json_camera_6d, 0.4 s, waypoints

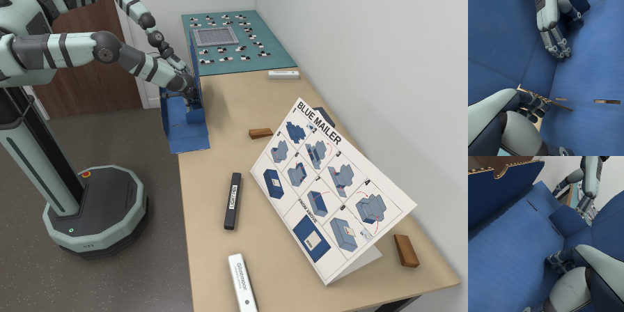R -185 -206 1207, 2 71 70, 0 -70 71, 81, tips 13 -8 104, 17 86 105, 3 86 105, -10 87 102. L -252 -358 1318, 2 66 75, -93 -27 26, 60, tips 13 -3 104, 18 -76 105, 3 -76 105, -11 -76 102. Base. Camera 1511, 1 -70 -71
{"right": {"position": [-0.185, -0.206, 1.207], "rotation": [-1.000, 0.012, 0.017, 0.004, -0.700, 0.714], "gripper": 0.081, "thumb": [0.013, -0.008, 0.104], "index": [0.017, 0.086, 0.105], "middle": [0.003, 0.086, 0.105], "ring": [-0.010, 0.087, 0.102]}, "left": {"position": [-0.252, -0.358, 1.318], "rotation": [-0.377, 0.701, -0.606, -0.926, -0.273, 0.260], "gripper": 0.060, "thumb": [0.013, -0.003, 0.104], "index": [0.018, -0.076, 0.105], "middle": [0.003, -0.076, 0.105], "ring": [-0.011, -0.076, 0.102]}, "base": [0.000, 0.000, 0.000]}

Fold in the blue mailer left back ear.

{"right": {"position": [-0.187, -0.193, 1.217], "rotation": [-1.000, -0.006, 0.014, 0.014, -0.666, 0.745], "gripper": 0.081, "thumb": [0.012, -0.008, 0.105], "index": [0.017, 0.087, 0.105], "middle": [-0.003, 0.097, 0.105], "ring": [-0.010, 0.087, 0.102]}, "left": {"position": [-0.251, -0.351, 1.312], "rotation": [-0.492, 0.681, -0.542, -0.870, -0.357, 0.340], "gripper": 0.060, "thumb": [0.012, -0.003, 0.104], "index": [0.018, -0.075, 0.105], "middle": [0.003, -0.076, 0.105], "ring": [-0.011, -0.077, 0.102]}, "base": [0.000, 0.000, -0.001]}
